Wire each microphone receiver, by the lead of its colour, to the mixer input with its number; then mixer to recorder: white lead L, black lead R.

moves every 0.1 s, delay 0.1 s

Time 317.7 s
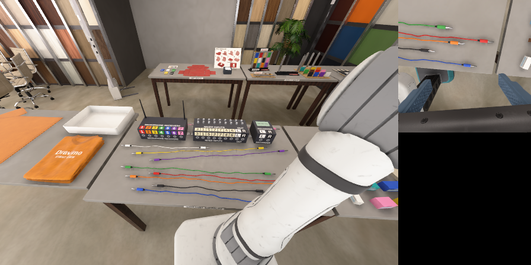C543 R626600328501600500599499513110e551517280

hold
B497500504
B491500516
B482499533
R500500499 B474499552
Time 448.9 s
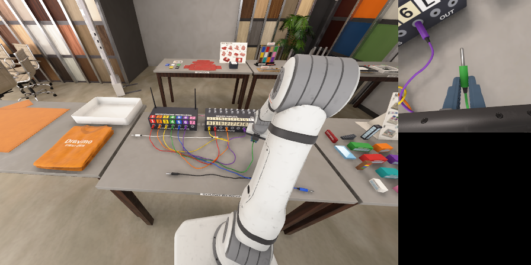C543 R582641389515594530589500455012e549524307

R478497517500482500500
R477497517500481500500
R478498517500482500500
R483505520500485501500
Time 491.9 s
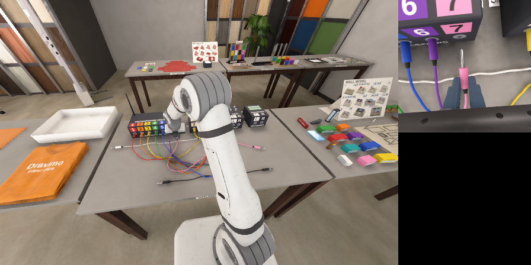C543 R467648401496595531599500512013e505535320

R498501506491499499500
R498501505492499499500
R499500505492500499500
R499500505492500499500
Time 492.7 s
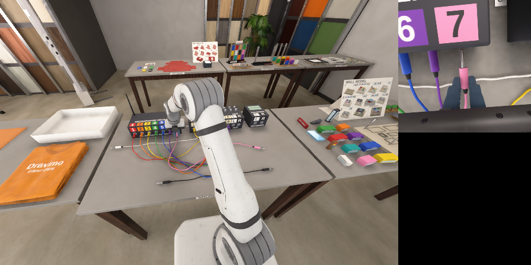C543 R466648406499599513599500513013e503542329

R498500515
R498500514
R498500516
R498500517501500501500
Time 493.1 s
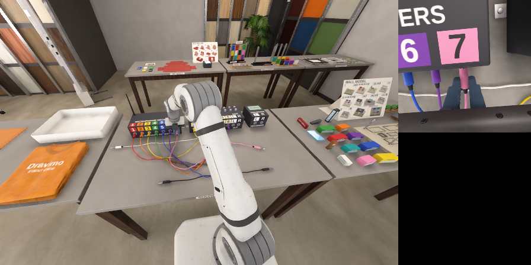C543 R465648411499599512599500513013e502545333

R497500519
R498500516
R498500512
hold
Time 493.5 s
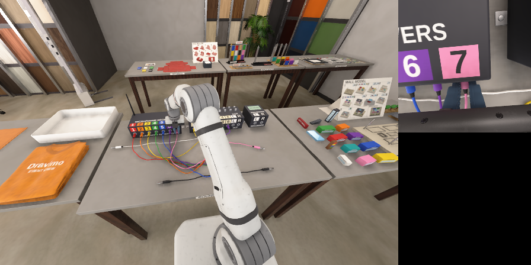C543 R465648415499599510599500513013e501548336

hold
hold
R499500505
R500500499
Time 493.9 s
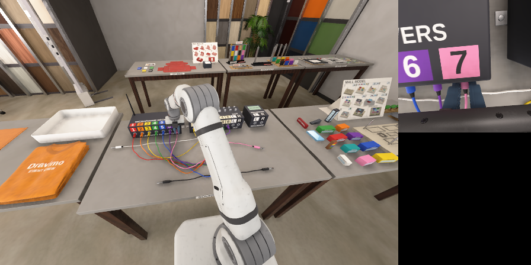C543 R465648415499600510599500513013e501548336

R500499498
R500499498501500500511
hold
hold
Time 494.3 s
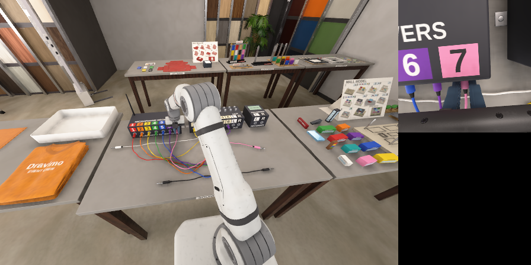C543 R465648414498599512599500513014e502546333

hold
hold
hold
R503482494500501500500
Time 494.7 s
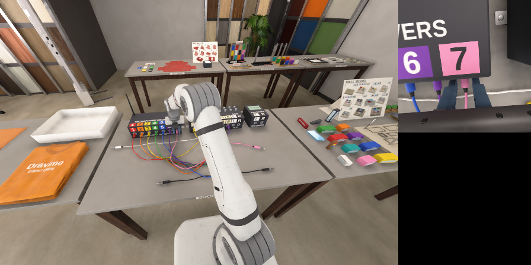C543 R465648413498599512599500513024e502546333

R509467490500503500500
R522468488501509500500
R534484490502515500500
R540495493502519500500
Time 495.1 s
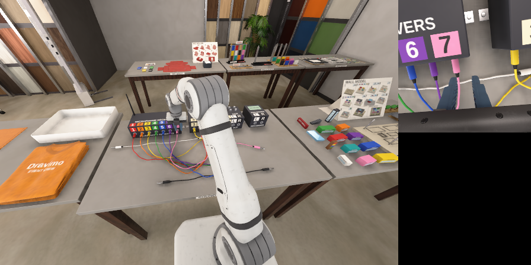C543 R471638410499599514600500504024e506540328

R542499493502519500500
R542501493502519499500
R542501493502519499500
R542501493502519499500
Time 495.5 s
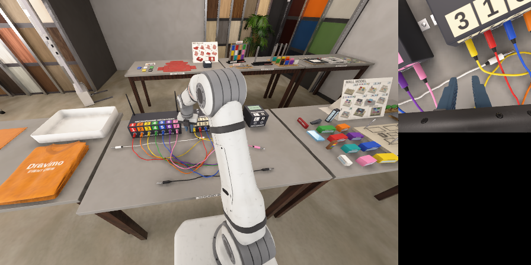C543 R489638407504599516597500476024e513534323

R542501493502519499500
R542501493501519498500
R542501493501519498500
R542500493502519498500
